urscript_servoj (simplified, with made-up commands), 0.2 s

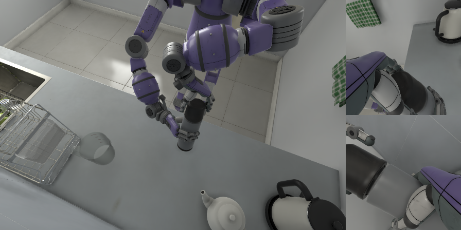R joints 70 16 -103 56 44 49 102, 487 119 164, -30 96 1, 92 28 28, 47, tips 15 13 125, 21 78 123, 4 71 125, -12 76 121. L joints 122 13 -115 87 103 -103 -167, 467 92 274, 29 2 -96, 50 -85 13, 86, tips 15 4 124, 21 -98 125, 4 -97 125, -12 -98 122. Torso joints 522. Camera 814 129 835, -45 -16 -88, -38 92 2
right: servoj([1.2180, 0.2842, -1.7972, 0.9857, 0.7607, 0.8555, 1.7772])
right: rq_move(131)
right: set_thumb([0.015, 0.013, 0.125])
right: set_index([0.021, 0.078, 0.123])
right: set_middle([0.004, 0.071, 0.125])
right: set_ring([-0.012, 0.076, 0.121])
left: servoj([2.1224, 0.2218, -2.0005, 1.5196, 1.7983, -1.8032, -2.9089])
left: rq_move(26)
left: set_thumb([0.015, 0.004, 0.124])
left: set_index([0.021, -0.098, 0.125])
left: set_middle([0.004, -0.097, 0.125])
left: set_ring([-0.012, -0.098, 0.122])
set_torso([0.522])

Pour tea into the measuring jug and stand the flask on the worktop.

right: servoj([1.2207, 0.2881, -1.7975, 0.9931, 0.7603, 0.8495, 1.7728])
right: rq_move(169)
right: set_thumb([0.017, 0.060, 0.115])
right: set_index([0.021, 0.047, 0.116])
right: set_middle([0.004, 0.052, 0.117])
right: set_ring([-0.012, 0.066, 0.120])
left: servoj([2.1210, 0.2222, -2.0007, 1.5201, 1.7974, -1.8022, -2.9095])
left: rq_move(27)
left: set_thumb([0.015, 0.003, 0.124])
